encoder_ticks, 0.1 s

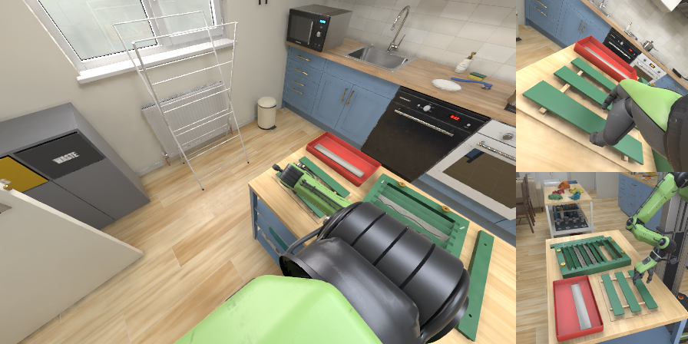R joints -11 39 113 -104 96, 344 -441 56, -1 -3 -100, 2 -100 3, 35, tips 15 12 124, 15 81 125, 6 43 74, -10 40 66. Torso joints 806. Base. Head -35 52. Camera 112 -44 704, 51 -35 -79, -57 -82 0
1921,2495,3339,863,3138,35,15,12,124,15,81,125,6,43,74,-10,40,66,806,0,0,2048,1651,2639

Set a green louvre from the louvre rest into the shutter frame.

1917,2482,3309,899,3140,35,15,12,124,15,81,125,6,44,74,-10,40,66,806,0,0,2048,1652,2639
